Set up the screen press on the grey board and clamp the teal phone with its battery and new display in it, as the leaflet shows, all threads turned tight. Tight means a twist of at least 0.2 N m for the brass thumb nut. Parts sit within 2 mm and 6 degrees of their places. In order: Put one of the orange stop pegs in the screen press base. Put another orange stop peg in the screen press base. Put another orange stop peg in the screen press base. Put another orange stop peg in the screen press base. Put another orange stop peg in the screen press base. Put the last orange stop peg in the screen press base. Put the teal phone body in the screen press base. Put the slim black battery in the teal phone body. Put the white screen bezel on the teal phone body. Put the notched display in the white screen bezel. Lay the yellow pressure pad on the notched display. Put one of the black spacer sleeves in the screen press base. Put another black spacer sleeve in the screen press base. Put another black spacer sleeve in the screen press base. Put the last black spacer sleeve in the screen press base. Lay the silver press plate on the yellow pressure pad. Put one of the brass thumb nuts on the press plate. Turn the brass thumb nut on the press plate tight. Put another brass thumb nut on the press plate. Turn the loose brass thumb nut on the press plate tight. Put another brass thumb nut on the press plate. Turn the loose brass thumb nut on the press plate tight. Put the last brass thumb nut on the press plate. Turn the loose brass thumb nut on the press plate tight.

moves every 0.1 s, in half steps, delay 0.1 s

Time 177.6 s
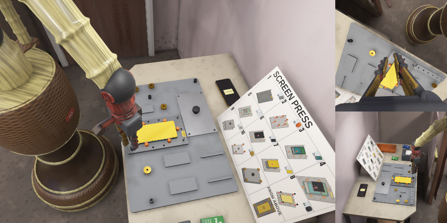C555 R471668331501600500436501577020e408524364

R540500397500536502500
R539498401500534500500
R535502404498534499500
R533514413498534499500
R528528425498534499500
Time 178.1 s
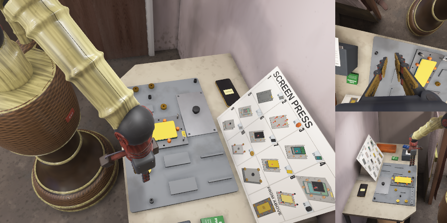C555 R482669304500600501463499593024e416535350

R522540447498534499500
R511544470498534499500
R504534491498534499500
R500518500498532499500
R497508505498520499500
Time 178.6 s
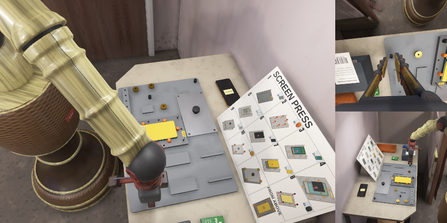C555 R486679294500600501494499600024e421543343

hold
R499498502
hold
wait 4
R499494504
hold
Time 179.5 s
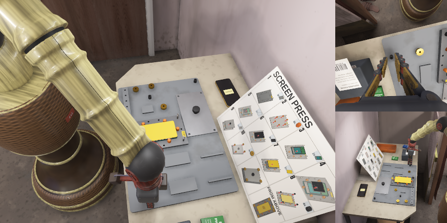C555 R486680294500600500500500600024e421543343

hold
hold
R499512502
R498526500
R497530503
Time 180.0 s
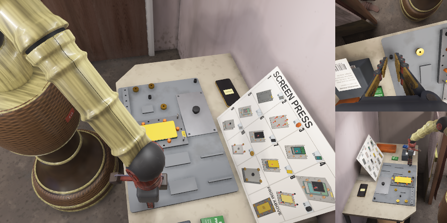C555 R486683294500600500500500600024e422545343

R499516502500500500500
R499506502
hold
hold
R499496502500500500484
hold
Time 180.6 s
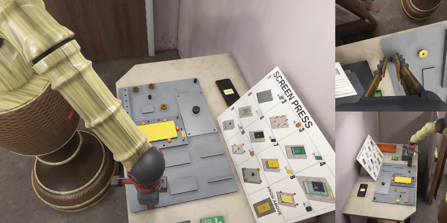C555 R486686294500600500500500600024e423547342

hold
hold
hold
hold
hold
hold
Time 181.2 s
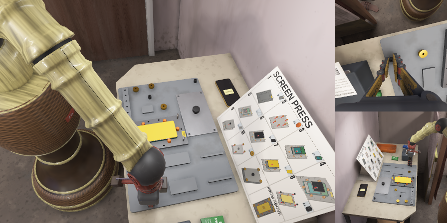C555 R486686294500600500500500600012e423547342

R499496502500500500496
hold
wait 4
R499474502
R500450506
R510428524500504500500
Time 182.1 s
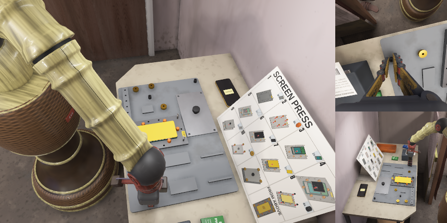C555 R486683294500600500500500600011e422544343

R523426550500506500500
R538444575500506500500
R546470591500506502500
R550490599500506502500
R552496600502506500500
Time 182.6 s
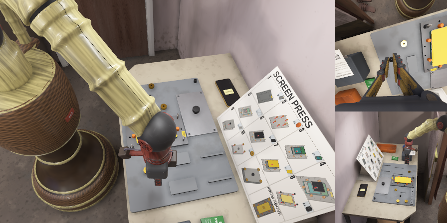C555 R495670311500600500505500600011e424537355

R549498601501506498500
R548496599501506498500
R547496595502506500500
R545500588502506500500
R537504573502506500500
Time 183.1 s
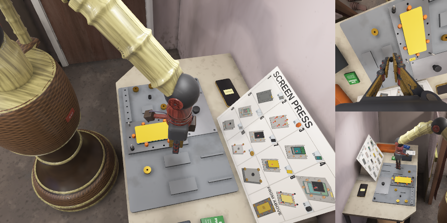C555 R508670336500600500510500599011e430538367

R527508555502506500500
R517508533501506498500
R506508517
R500504506500502500500
R498500500500502500500
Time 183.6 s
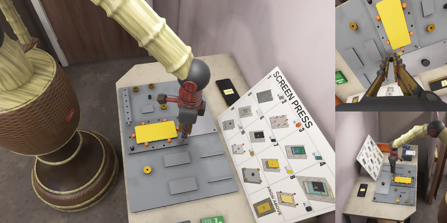C555 R514673348500600500515500599011e433540371

hold
hold
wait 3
R497498497
hold
R497496497
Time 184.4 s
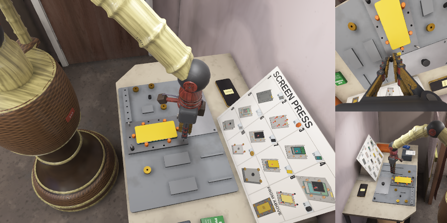C555 R514673347500600500515500599011e433540371

hold
hold
R498502499
R498506500500502500500
R498508500500516500500
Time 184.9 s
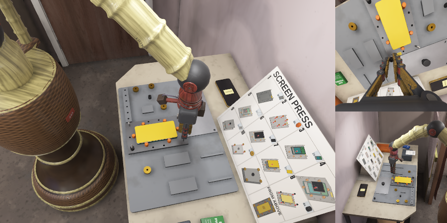C555 R514674347500600500516500599011e433541371

R498504500500530500500
R496502499500536500500
R496500499500534498500
R498498499500522498500
hold
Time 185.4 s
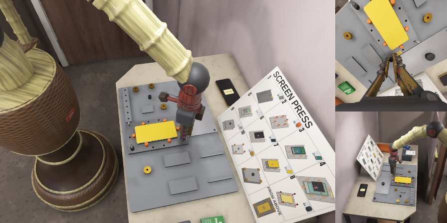C555 R513676347500600500540500591011e434541371

hold
hold
R496516499
R496532499
R498538499
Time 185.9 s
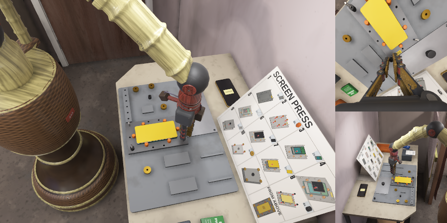C555 R513678347500600500542500591011e435543371

R498528499
R498514499
hold
R496496499500502500500
hold
